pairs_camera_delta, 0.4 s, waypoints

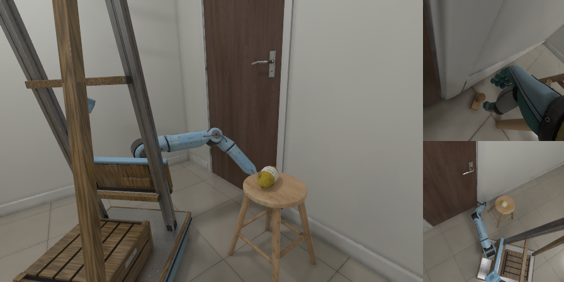R 432 415 1354, 18 91 37, 88 2 -47, 50, tips 15 14 125, 21 79 125, 4 79 125, -12 80 122, -28 82 109. Camera 960, -5 -95 -30

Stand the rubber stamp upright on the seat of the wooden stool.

position x=+7 y=+46 z=+15 grip=-1 thumb thumb_x=+0 thumb_y=+0 thumb_z=+0 index index_x=+0 index_y=+0 index_z=+0 middle middle_x=+0 middle_y=+0 middle_z=+0 ring ring_x=+0 ring_y=+0 ring_z=+0 little little_x=+0 little_y=+0 little_z=+0
